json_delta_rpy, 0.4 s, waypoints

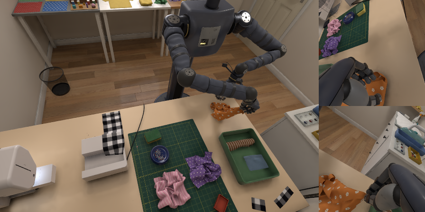R 507 128 937, -10 0 -99, 3 100 0, 0, tips 15 36 125, 17 49 125, 4 48 125, -12 47 122, -28 49 109. L 325 105 851, -6 13 -99, -44 89 14, 30, tips 15 -24 124, 21 -69 125, 4 -69 125, -12 -70 122, -28 -72 109. Base. Camera 874 -573 1677, -54 23 -81, 28 96 8

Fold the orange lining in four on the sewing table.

{"right": {"position": {"x": -0.8, "y": -0.7, "z": -1.3}, "thumb": {"thumb_x": 2.1, "thumb_y": 24.7, "thumb_z": -10.0}, "index": {"index_x": 2.3, "index_y": -13.0, "index_z": -4.9}, "middle": {"middle_x": 0.4, "middle_y": -5.1, "middle_z": -2.8}, "ring": {"ring_x": 0.0, "ring_y": 1.2, "ring_z": -0.1}, "little": {"little_x": 0.3, "little_y": 0.4, "little_z": 0.0}}, "left": {"position": {"x": 1.4, "y": 0.7, "z": -0.2}, "thumb": {"thumb_x": 0.0, "thumb_y": -0.3, "thumb_z": -0.1}, "index": {"index_x": 0.0, "index_y": -0.4, "index_z": 0.6}, "middle": {"middle_x": 0.0, "middle_y": -0.2, "middle_z": -0.2}, "ring": {"ring_x": 0.0, "ring_y": -0.1, "ring_z": 0.0}, "little": {"little_x": 0.3, "little_y": 0.1, "little_z": 0.2}}, "base": {"forward": -0.1, "left": 0.0, "turn_left": 0.0}}
